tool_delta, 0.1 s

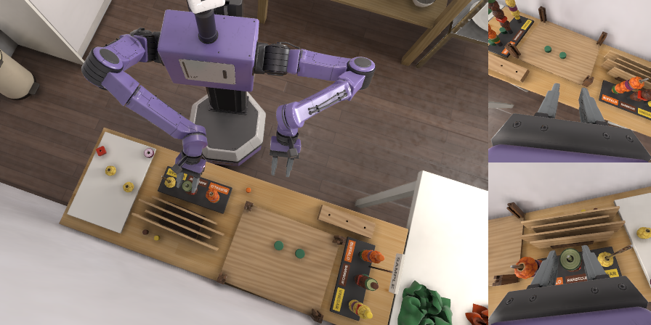R -212 1128 177, -22 74 -63, -94 0 33, 47. L 121 1054 216, -8 74 -67, -99 0 12, 39. Base. Camera 1303, 0 97 23, 100 0 0

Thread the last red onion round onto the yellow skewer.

R508501482500500500505 L500500500 B500500500
